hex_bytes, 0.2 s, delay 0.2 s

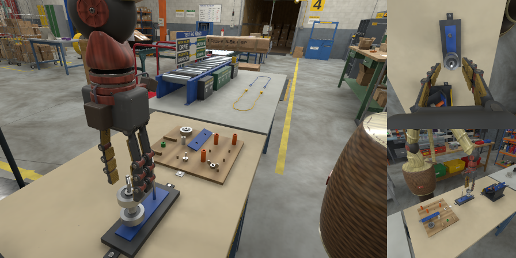R -118 268 310, -1 100 0, 90 1 -43, 60. Base. Camera 396, 1 45 89, 100 -3 0

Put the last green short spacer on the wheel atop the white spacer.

949782726800800800CB3800800800
